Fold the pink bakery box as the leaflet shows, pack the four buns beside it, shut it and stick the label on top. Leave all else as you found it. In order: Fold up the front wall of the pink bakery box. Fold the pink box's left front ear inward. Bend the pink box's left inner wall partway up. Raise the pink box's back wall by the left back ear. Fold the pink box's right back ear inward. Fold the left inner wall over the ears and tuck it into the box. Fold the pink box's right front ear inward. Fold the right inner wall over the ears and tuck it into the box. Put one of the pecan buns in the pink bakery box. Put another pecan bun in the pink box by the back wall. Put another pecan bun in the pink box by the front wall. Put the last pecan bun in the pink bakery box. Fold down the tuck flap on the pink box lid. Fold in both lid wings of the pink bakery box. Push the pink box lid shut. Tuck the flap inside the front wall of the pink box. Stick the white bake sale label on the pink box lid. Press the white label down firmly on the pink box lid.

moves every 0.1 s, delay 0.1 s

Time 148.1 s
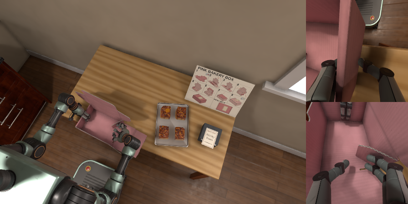C568 R438839337448571548553483583038t500473646i512529646m488526647e438789236 L384846358523595480411529534004t500509642i512490644m488488645e339786297

R488499525i500497500
R492500526i500499500
R496499518
Ri500501500
Ri500502500
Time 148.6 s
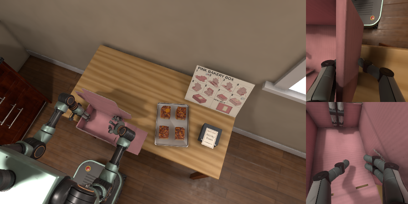C568 R432839349449571548553483583035t500473646i512524646m488526647e433789247 L384846359523595480410529534003t500509642i512489645m488489645e339786297

Ri500503500
hold
Ri500503501
Ri500503501
Ri500504501
R502500500
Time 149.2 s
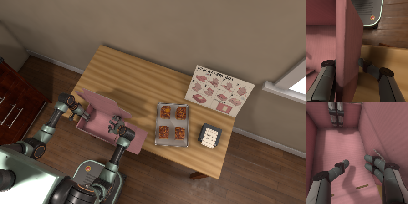C568 R432839349449571548553482583036t500473646i512525647m488526647e433789247 L384846359523595480410529534004t500509642i512489645m488489645e339786297

Ri500504500
R502500500
hold
hold
hold
R501495487t500493500i500511500m500507500
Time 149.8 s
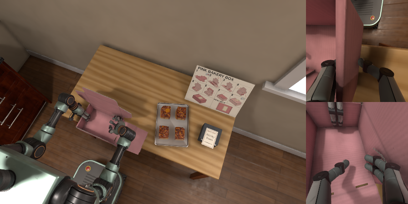C568 R432839349449571548553482583036t500473646i512526647m488526647e433789247 L384846359523595480410529534003t500509642i512489645m488489645e339786297

R503490474i500513500
R504483472i500511500
R504476478i500507500
R503471484i500501500
R503471484i500497500
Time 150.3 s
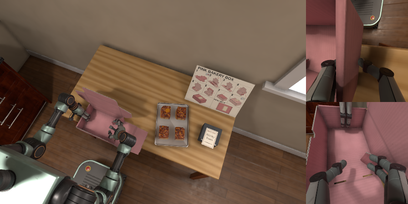C568 R434832338449571549554482582052t500466646i512538647m488533647e435790236 L384846359523595481410529534004t500509642i512489645m488489645e339786297

R504479469498497501500i500495500
R504487450496494501500
R503492440495493501500i500497500
R503493440495494502500
R503495439495493502500
